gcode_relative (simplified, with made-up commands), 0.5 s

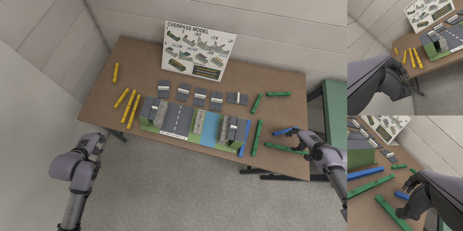R 383 -596 137, 0 1 -100, 100 1 0, 52, tips 15 13 124, 24 80 125, 5 81 126, -11 40 66, -27 38 59. L 350 329 206, 0 0 -100, -100 1 0, 24, tips 15 -27 124, 22 -66 125, 5 -66 125, -11 -40 66, -27 -38 59. Base. Head 0 69. Camera 216 0 935, 36 0 -93, 0 -100 0

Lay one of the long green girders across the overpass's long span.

T1 G91 G1 X-11.9 Y-43.3 Z-64.4 A-0.1 B-0.2 C-12.9 S52.1
